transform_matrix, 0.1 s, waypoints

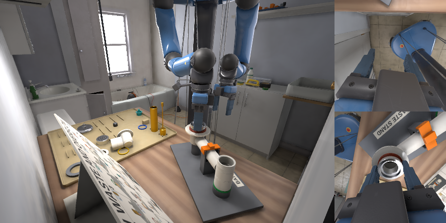R 529 69 997, 0 0 -100, 100 9 0, 56. L 308 155 971, 12 -3 -99, -64 -77 -5, 70. Base. Camera 1064 120 1268, -88 -28 -39, -30 95 -1
right matrix: -0.088 0.996 0.000 0.529 0.996 0.088 -0.004 0.069 -0.004 -0.001 -1.000 0.997; gripper: 0.056
left matrix: 0.760 -0.640 0.115 0.308 -0.641 -0.767 -0.028 0.155 0.106 -0.053 -0.993 0.971; gripper: 0.070
base: 0.000 0.000 0.000

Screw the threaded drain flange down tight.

right matrix: 0.170 0.986 -0.002 0.530 0.986 -0.170 -0.004 0.068 -0.004 -0.001 -1.000 0.997; gripper: 0.052
left matrix: 0.760 -0.640 0.115 0.309 -0.641 -0.767 -0.027 0.155 0.106 -0.053 -0.993 0.971
